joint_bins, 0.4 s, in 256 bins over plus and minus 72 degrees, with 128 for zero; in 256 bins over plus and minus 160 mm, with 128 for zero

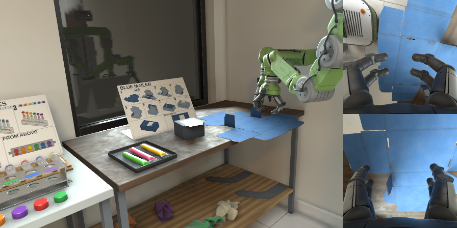R joints -1 9 66 20 38 -116 -50, 586 -189 115, 0 0 -100, 1 100 0, 126, tips 18 -74 147, 18 74 147, -18 74 147, -18 -74 147. L joints -32 11 17 86 52 -142 -86, 477 -30 102, 9 1 -100, 99 13 9, 46, tips 19 31 130, 18 -31 130, -18 -31 130, -18 31 131. Torso joints 731. Base. Camera -193 1085 426, 77 -59 -24, -62 -78 -7

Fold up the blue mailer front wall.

128 134 110 129 120 144 120 255 128 128 128 128 128 128 128 128 128 128 128 128 122 120 121 137 111 147 114 93 128 128 128 128 128 128 128 128 128 128 128 128 128 128 128 128
